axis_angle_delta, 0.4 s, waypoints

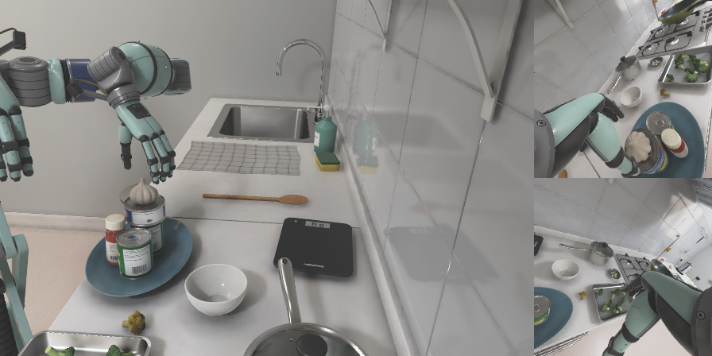R 499 73 300, 0 0 -100, 100 0 0, 96, tips 15 -12 123, 21 106 124, 4 106 125, -13 107 122. L 441 312 199, -1 0 -100, -98 -18 1, 83, tips 15 2 124, 21 -95 126, 4 -96 125, -12 -97 122. Camera 1213 -61 555, -67 63 -40, 67 74 4

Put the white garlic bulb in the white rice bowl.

left position: -0.1 -0.1 -2.9; gripper: 7.4; thumb: 0.0 -0.5 0.0; index: 0.0 0.4 0.0; middle: 0.0 0.6 0.0; ring: 0.0 0.6 0.0
